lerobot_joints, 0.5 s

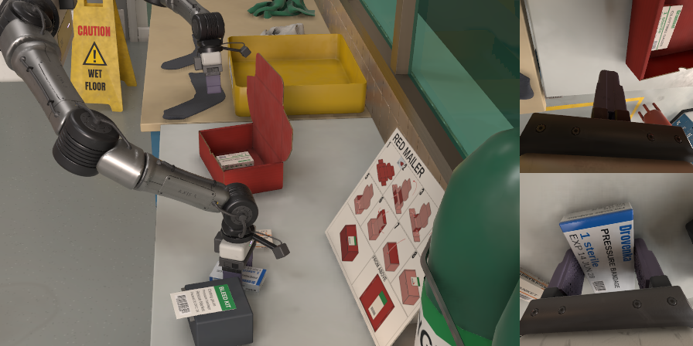R joints 55 64 -84 71 84 -61 29, 484 -547 815, 0 0 -100, -36 -93 0, 62. L joints 65 44 -83 115 72 -70 72, 457 127 949, 7 -30 -95, 3 -95 30, 0. Torso joints 397. Camera 413 -1868 1827, 8 86 -50, 100 -8 1
{"right_j1.pos": 55.3, "right_j2.pos": 64.1, "right_j3.pos": -84.2, "right_j4.pos": 71.5, "right_j5.pos": 83.5, "right_j6.pos": -61.2, "right_j7.pos": 29.2, "right_grip.pos": 66, "left_j1.pos": 65.3, "left_j2.pos": 44.1, "left_j3.pos": -83.0, "left_j4.pos": 114.7, "left_j5.pos": 71.9, "left_j6.pos": -70.4, "left_j7.pos": 71.8, "left_grip.pos": 0, "t1.pos": 396.6}

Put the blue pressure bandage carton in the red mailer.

{"right_j1.pos": 55.4, "right_j2.pos": 64.1, "right_j3.pos": -84.2, "right_j4.pos": 71.6, "right_j5.pos": 83.5, "right_j6.pos": -61.3, "right_j7.pos": 29.3, "right_grip.pos": 59, "left_j1.pos": 65.3, "left_j2.pos": 44.1, "left_j3.pos": -83.0, "left_j4.pos": 114.7, "left_j5.pos": 71.9, "left_j6.pos": -70.4, "left_j7.pos": 71.8, "left_grip.pos": 0, "t1.pos": 396.6}
